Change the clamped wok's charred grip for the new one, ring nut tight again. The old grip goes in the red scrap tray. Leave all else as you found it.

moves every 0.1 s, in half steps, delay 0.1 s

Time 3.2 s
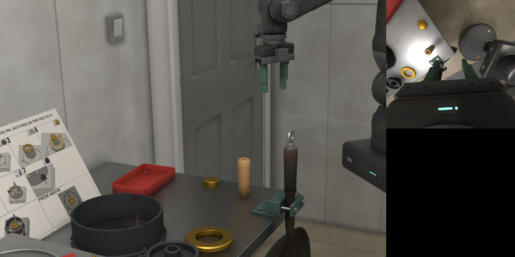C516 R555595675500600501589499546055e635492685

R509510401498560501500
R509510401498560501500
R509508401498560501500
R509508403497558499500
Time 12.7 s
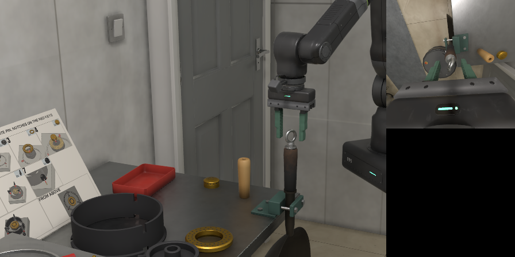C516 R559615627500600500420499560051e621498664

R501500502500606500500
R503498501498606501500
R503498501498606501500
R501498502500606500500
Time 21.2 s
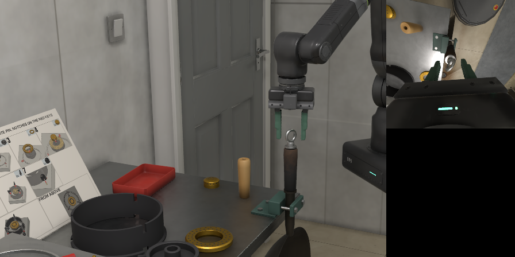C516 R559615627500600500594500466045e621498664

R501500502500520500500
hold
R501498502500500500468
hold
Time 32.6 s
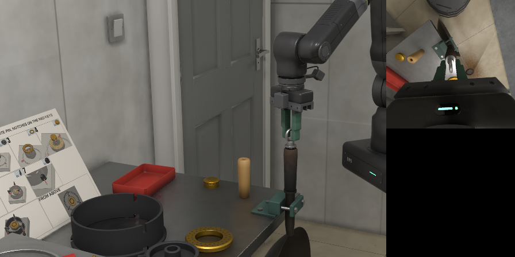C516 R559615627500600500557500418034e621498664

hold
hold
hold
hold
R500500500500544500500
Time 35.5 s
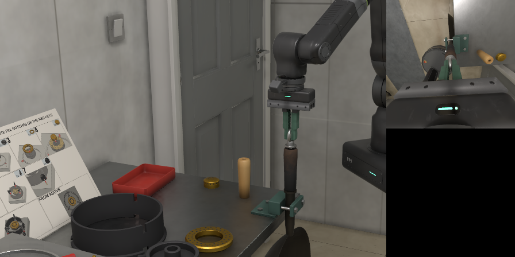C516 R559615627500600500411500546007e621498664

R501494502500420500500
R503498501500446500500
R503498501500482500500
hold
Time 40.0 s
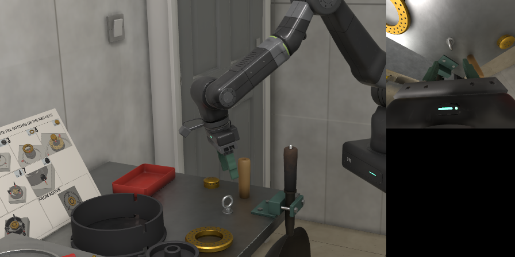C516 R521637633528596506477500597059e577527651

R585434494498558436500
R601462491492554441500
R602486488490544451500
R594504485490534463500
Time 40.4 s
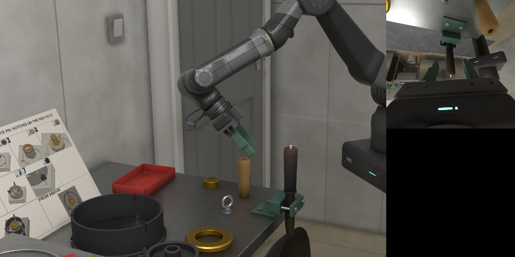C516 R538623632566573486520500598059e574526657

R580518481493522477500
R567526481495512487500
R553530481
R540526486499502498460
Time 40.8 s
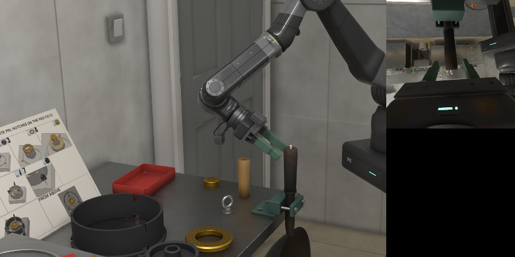C516 R556626628575558470537500593059e576524659

R523514493500500500460
R508504498500500500460
hold
R501498502500500500460
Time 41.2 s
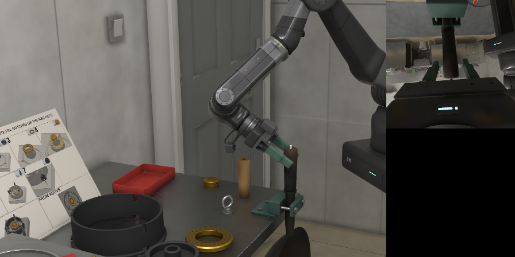C516 R561630626576558469538500593058e576525657

R503498501500500500464
hold
hold
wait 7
R503474501
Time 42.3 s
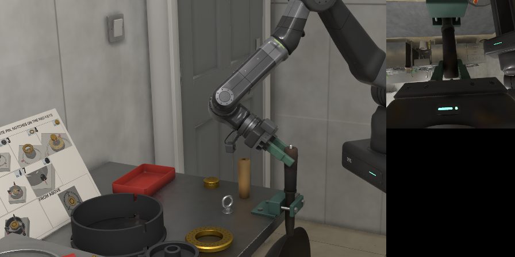C516 R561630626576558469538500593032e576525657

R503450501
R503428501
R501416502
R501408502
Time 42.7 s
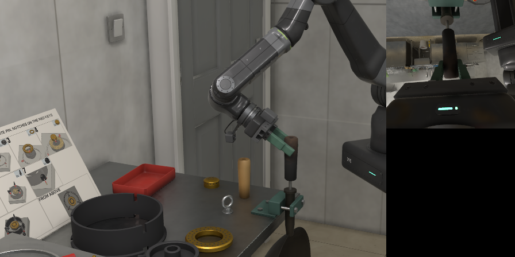C516 R561618626576558469538500592032e583517660

R500408500
R501408502500498500500
R495416507500496504500
R465456527504484516500
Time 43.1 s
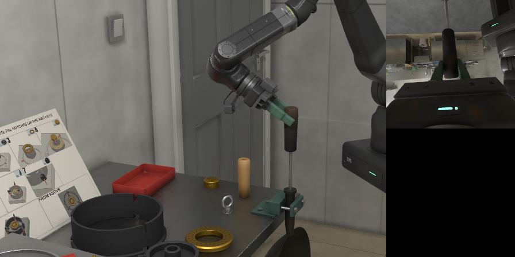C516 R561600626576558470537500593032e590511663

R433502548509470527500
R418530558511464535500
R417540561509462538500
R418544563505462540500
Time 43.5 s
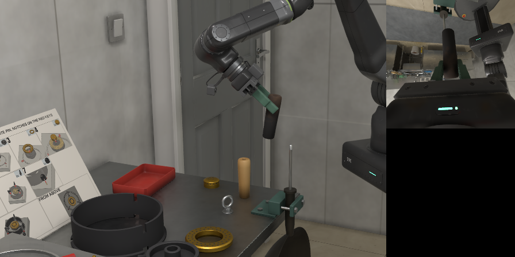C516 R548598635568572486520500598032e589512663

R417544561502462539500
R416544559501464540500
R414546560499464541500
R414544560496462540500
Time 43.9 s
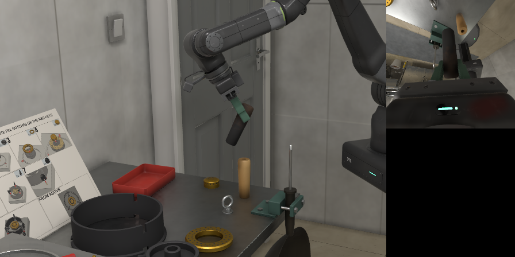C516 R529607648545589503492501600032e585515663

R414544560493462539500
R413542558489462540500
R415542557486462539500
R415542557485462537500
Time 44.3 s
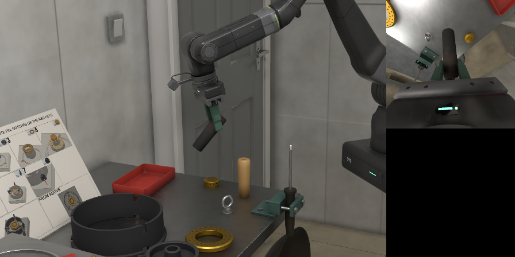C516 R510616660517598506464500593032e582516667

R415542557483464536500
R415542557479464533500
R417542557476462533500
R416540555474462532500
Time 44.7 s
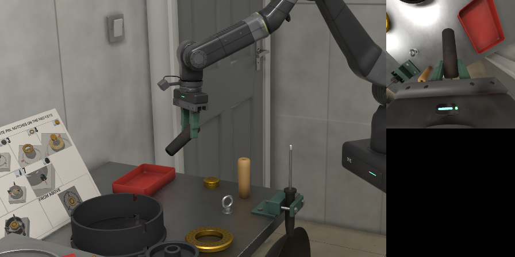C516 R491626672491599493440501580032e576520675

R416540555473464530500
R418542554472464528500
R421546552470466525500
R434560546473470521500
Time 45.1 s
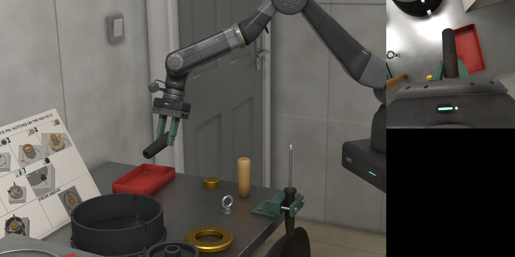C516 R472635683477592468420500560032e564531688

R449572536479476515500
R470568520487486509500
R488554508
R501530502496500502500
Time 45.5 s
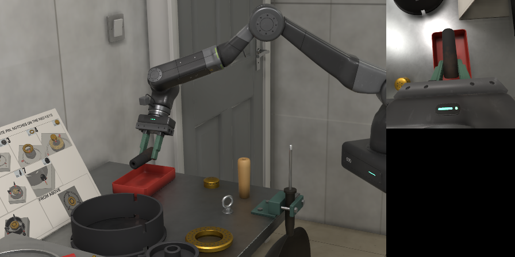C516 R460649691475583450410500545032e552550699

R503508501498500501500
hold
hold
R503500496
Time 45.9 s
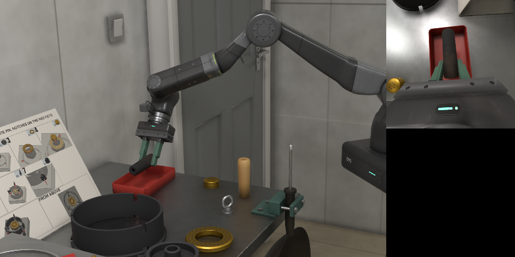C516 R460653691475582449410500544032e550553700

hold
R502506499
R502520499
R502532499
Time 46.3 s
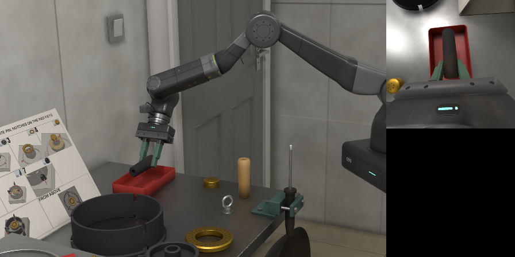C516 R460654691475582449410500544032e550553700

R502538499
R502536499
R502528499
R502516499501500502515
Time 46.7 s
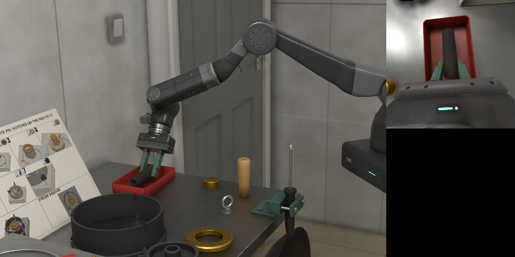C516 R459663691475582448410500544032e548558700

R504506498501500502512
R504498498500500500500
hold
hold
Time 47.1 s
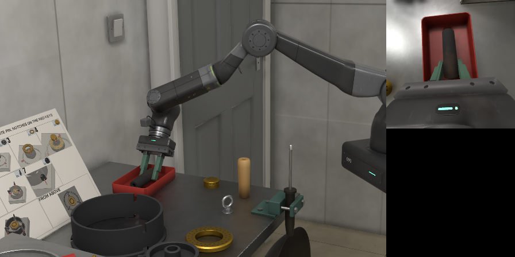C516 R460664691474582449410500544044e547560700

hold
hold
hold
hold
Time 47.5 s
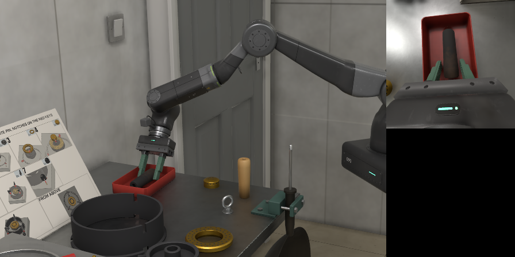C516 R460664691475582449410500544044e547560700

hold
hold
R503498496
hold
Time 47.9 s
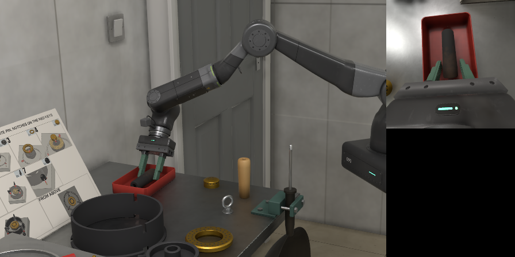C516 R460664691475582449410500544044e547560700

hold
hold
R503476501
R503452501
R504428500505496497500
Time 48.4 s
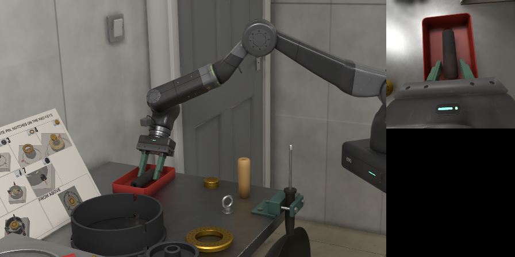C516 R460662691475582449410500544044e548558700

R507414496509492495504
R518406491515488494500
R534408487519484493507
R553422477520482492500
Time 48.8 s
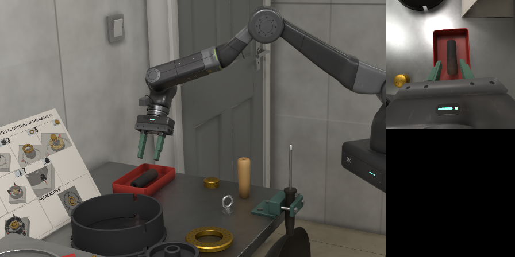C516 R461645690479586453408500539049e553548697

R571440468522482491503
R583462460521484493500
R590480456520484494500
R593494454517484494500
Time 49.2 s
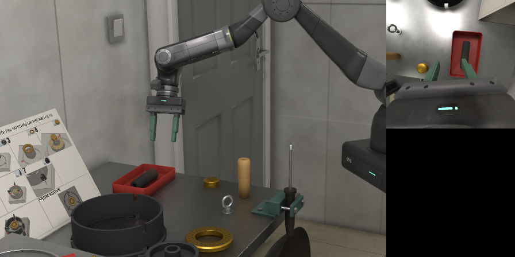C516 R475632684489593465404499527054e563532689

R593500454518486495504
R593500454518486495500
R593498454518486495500
R592500455517488498500
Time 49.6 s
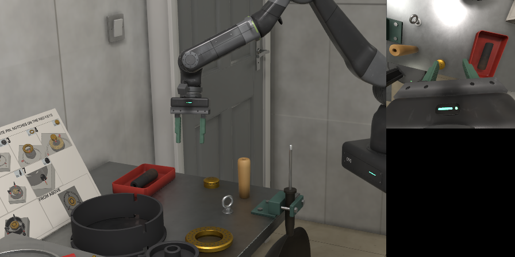C516 R496631675496597477401499516058e574520681

R592500455517488498505
R588500457516486496500
R583500460516486496500
R572498465513490500500
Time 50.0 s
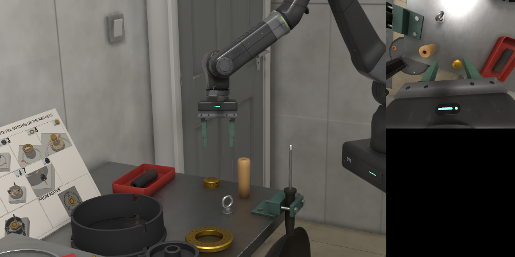C516 R516631665499599490400500506063e586512673

R561498471512492501500
R545500479508494498500
R530500484505496497500
R515498494
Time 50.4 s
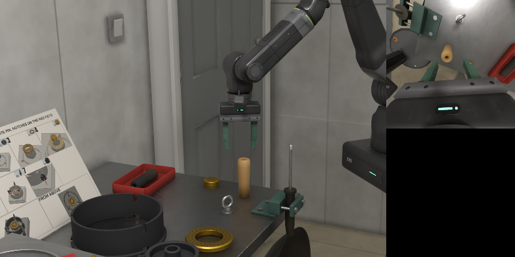C516 R529631659500600499400500500063e595507668

R508498498500498500500
hold
hold
hold
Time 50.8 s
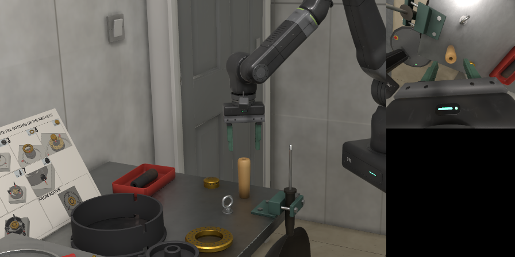C516 R531631658500600500400500498063e596507667

hold
hold
hold
R502500504
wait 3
R503512501
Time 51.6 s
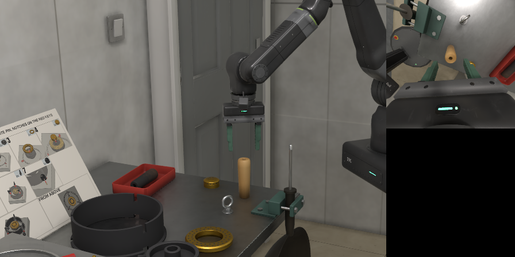C516 R531632658500600500400500498063e596507667

R503530501500500500494
R500548500
R501560502500500500490
R503560501
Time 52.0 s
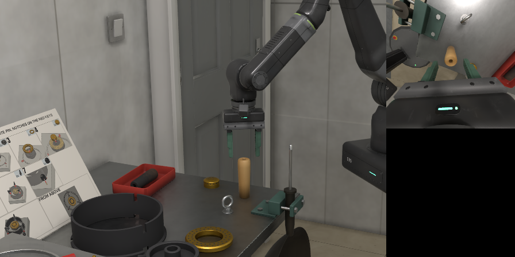C516 R531638658500600500400500498063e592510666

R503554501
R503540501
R502526504
R501512502
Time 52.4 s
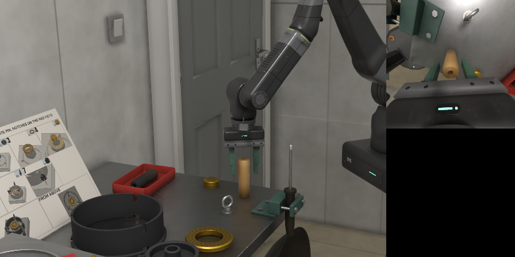C516 R531650658500600500400500498053e584516663

hold
hold
R503498501501500502460
R503498501501500502460
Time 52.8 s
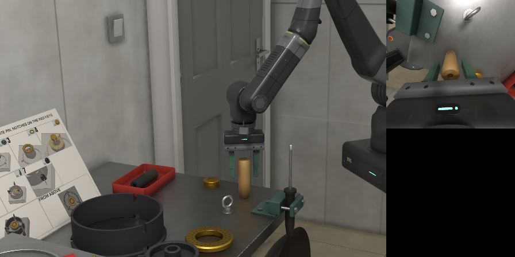C516 R531652658500600500400500498053e583517662

R502498499500500500460
R500498500500500500460
R501498502500500500467
hold
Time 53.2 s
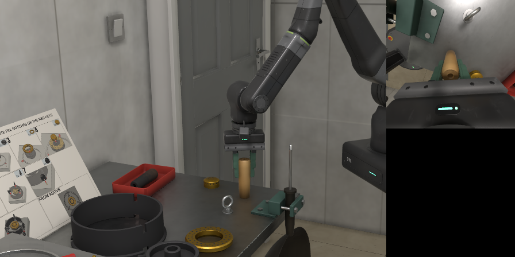C516 R531652658500600500400500498033e583516662

hold
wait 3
R502480499
R502456499
R503432501
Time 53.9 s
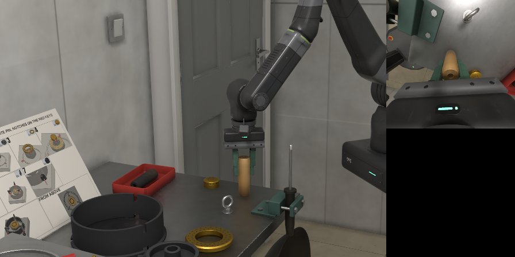C516 R531649658500600500400500498033e584516663

R503416501500504500500
R504406498500522500500
R504402495500544500500
R511402490500558500500
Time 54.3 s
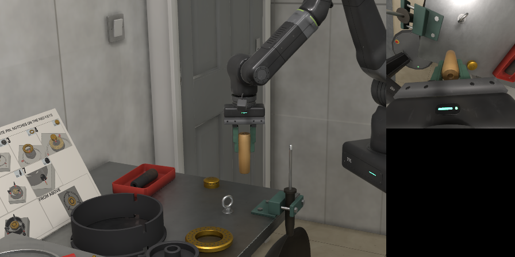C516 R531630658499600500401499510033e595507667

R519406484500566500500
R526410473499570498500
R534416462499574498500
R544430450500576500500
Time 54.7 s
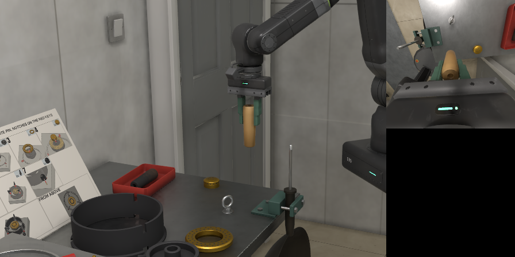C516 R536610653500600500418500558033e609500671

R553442441500576500500
R559458436500574500500
R562472432498568501500
R560484433497558499500
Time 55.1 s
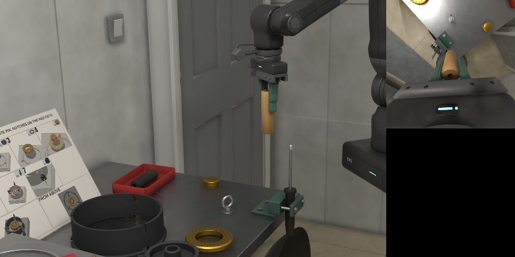C516 R548598640499600501463499593033e622496672

R555494440499550498500
R540510455499538498500
R527524470498524501500
R513528486498512501500
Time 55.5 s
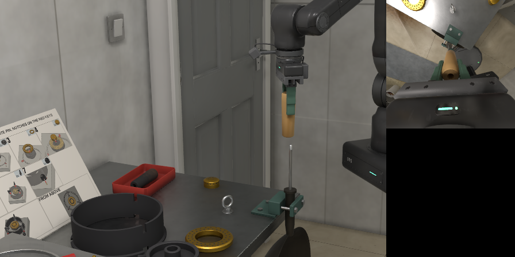C516 R558599628500600501495499600033e627495671

R505524497
R501520502
R501516502
hold
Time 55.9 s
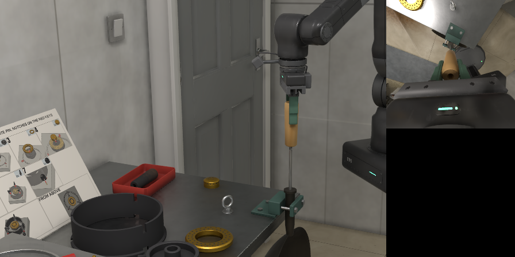C516 R559604627500600500499500600033e626496668

hold
hold
R501516502
R501536502
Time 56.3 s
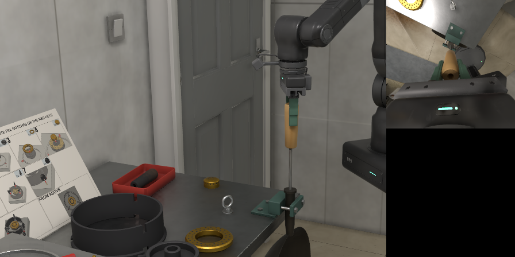C516 R559605627499600500499500600033e626496668

R500556500
R501570502
R501578502
R501576502
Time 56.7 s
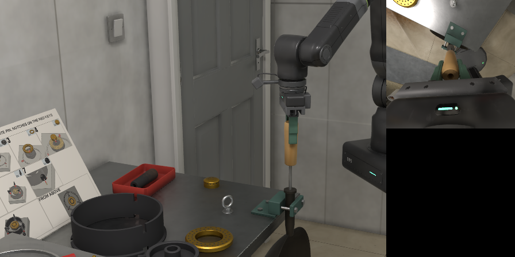C516 R559619627500600500499500600033e620498663

R501564502
R501550502
R503534501
R503522501500500500522
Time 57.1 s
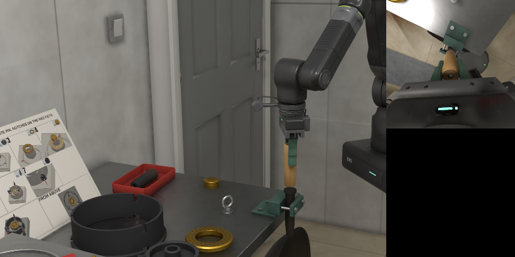C516 R559632627500600500499500600033e613503656

R501510502
hold
hold
hold
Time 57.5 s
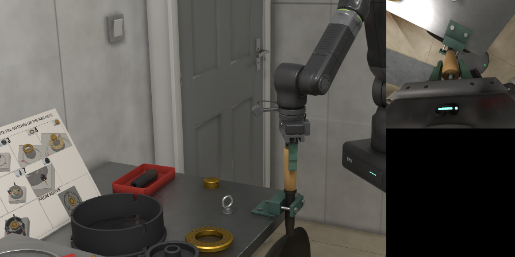C516 R559634627500600500499500600049e611504654

hold
R503498501
hold
hold
hold
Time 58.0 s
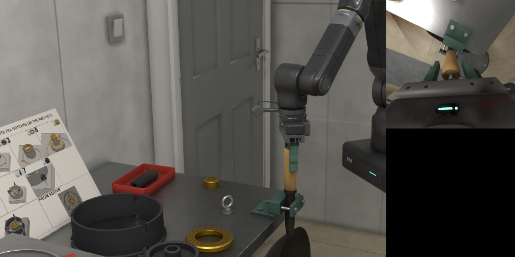C516 R559634627500600500499500600055e611504654

R483494502
R461490502
R440490506500496500500
R423490508500490500497
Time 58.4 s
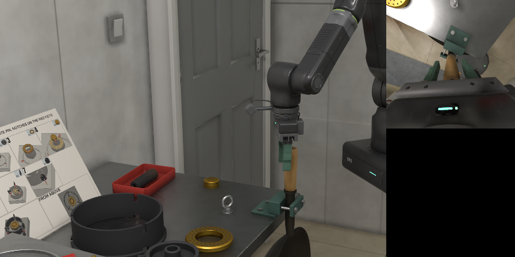C516 R553633627500600500498500600055e609505654

R414492513500482500500
R411496519500476500500
R412500521500472500500
R413506520501470502500
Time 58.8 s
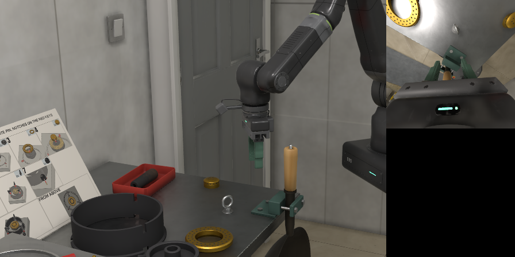C516 R534632630500600500483500599052e599509654

R425526516501468502500
R442544514500468500500
R466552508498474501500
R487550505499480503500
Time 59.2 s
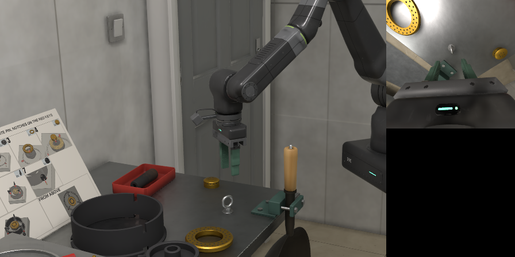C516 R518639633501600500460500592052e586518653

R499540503501486502500
R501528502500490500500
R501514502
R501504502
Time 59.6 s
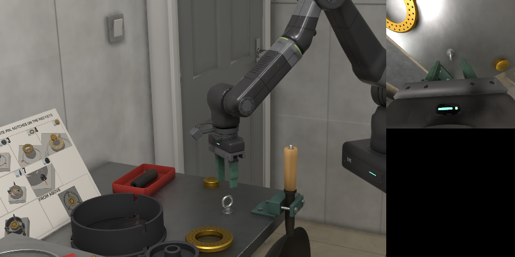C516 R518647633500600500451500587052e581523651

hold
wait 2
R503518501501500502493
R503538501501500502486
R501550502
